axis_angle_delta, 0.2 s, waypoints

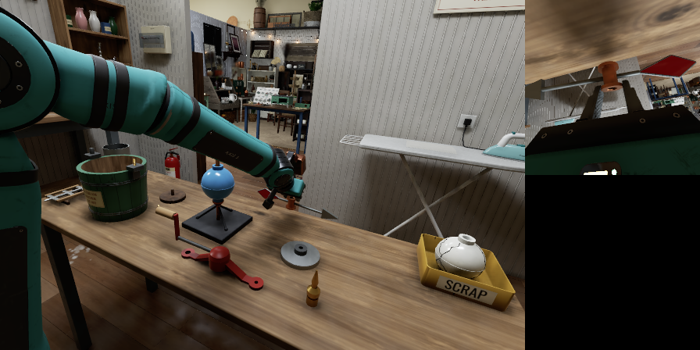R 815 132 89, 68 27 -69, -36 93 0, 35. Camera 206 -389 471, 62 69 -36, 76 -65 5

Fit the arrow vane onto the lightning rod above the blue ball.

position: -7.4 3.7 13.0; rotation: -0.75 -0.23 0.62 0.4; gripper: 2.4
